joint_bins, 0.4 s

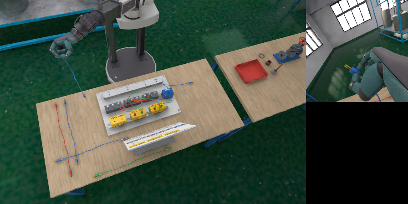R joints 39 115 204 -33 -52 104, 646 -577 1426, 80 -40 -44, -44 -90 3, 0, tips 19 36 104, 19 59 104, 7 33 73, -8 29 65, -17 30 58. Torso joints 708. Base. Camera 1376 -435 2276, -38 23 -90, 35 93 9

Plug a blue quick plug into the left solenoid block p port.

128 128 128 128 128 128 2 128 128 128 128 128 128 128 128 128 128 128 128 128 128 128 128 128 128 128
